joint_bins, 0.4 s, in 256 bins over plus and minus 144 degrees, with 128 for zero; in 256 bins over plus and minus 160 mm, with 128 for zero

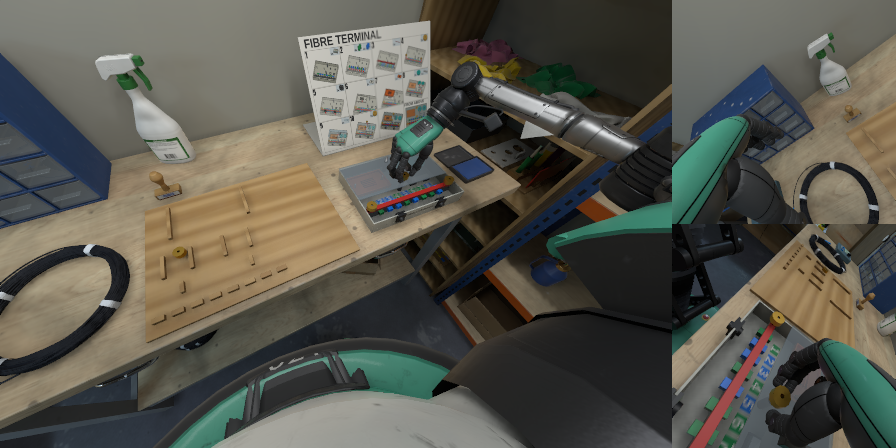R joints 66 66 -66 80 116 -85 -88, 458 -334 963, -1 0 -100, -13 99 0, 25, tips 15 25 124, 24 65 125, 6 65 125, -10 41 66, -22 39 60. L joints 93 86 -40 116 89 -106 37, 362 379 1301, 0 -1 -100, -99 -16 0, 96, tips 15 12 123, 21 -106 124, 4 -106 125, -13 -107 122, -28 -104 102. Torso joints 318. Base. Head -18 52. Camera 96 -22 1363, 54 -19 -82, -30 -95 2

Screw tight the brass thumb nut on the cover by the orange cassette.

123 141 128 147 118 155 169 1 130 148 120 127 118 124 127 117 122 128 128 124 129 128 125 128 128 128 128 128 128 128 255 128 128 128 128 128 128 128 128 128 128 128 128 128 128 128 128 128 128 128 128 128
